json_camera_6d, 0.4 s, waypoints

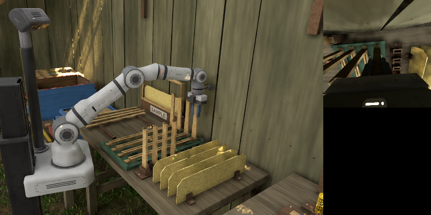R 194 36 1552, -3 94 35, 59 30 -75, 26. Base. Camera 748, 3 -94 -34
{"arm": {"position": [0.194, 0.036, 1.552], "rotation": [0.807, -0.187, 0.560, 0.590, 0.297, -0.750], "gripper": 0.026}, "base": [0.000, 0.000, 0.000]}

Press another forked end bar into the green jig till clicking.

{"arm": {"position": [0.196, 0.050, 1.558], "rotation": [0.807, -0.183, 0.562, 0.590, 0.296, -0.751], "gripper": 0.000}, "base": [0.000, 0.000, 0.000]}
